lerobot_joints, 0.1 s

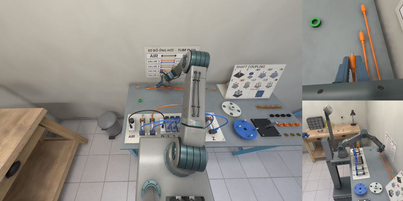R joints 8 55 6 85 45 52 54, 651 90 75, 3 62 -78, 100 -3 1, 12. Torso joints 608. Base. Head 0 54. Camera -4 149 759, 58 0 -81, 0 -100 0
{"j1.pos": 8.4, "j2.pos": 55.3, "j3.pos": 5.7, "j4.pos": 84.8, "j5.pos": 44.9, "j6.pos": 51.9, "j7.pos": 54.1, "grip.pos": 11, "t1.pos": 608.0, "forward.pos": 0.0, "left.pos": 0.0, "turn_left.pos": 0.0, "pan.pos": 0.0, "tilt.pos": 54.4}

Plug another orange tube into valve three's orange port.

{"j1.pos": -2.6, "j2.pos": 46.3, "j3.pos": -3.8, "j4.pos": 91.5, "j5.pos": 38.5, "j6.pos": 45.6, "j7.pos": 69.3, "grip.pos": 0, "t1.pos": 607.9, "forward.pos": 0.0, "left.pos": 0.0, "turn_left.pos": 0.0, "pan.pos": 0.0, "tilt.pos": 54.3}
